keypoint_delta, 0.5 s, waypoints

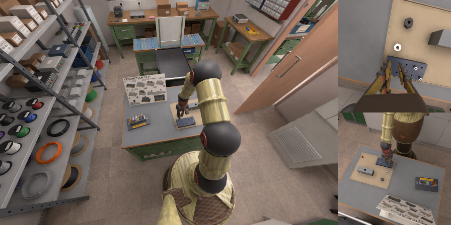R 108 919 541, -1 100 -1, 89 1 46, 20. Base. Camera 1028, 0 85 53, 100 0 0

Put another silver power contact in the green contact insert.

R589521506502501501502500501 B501500500
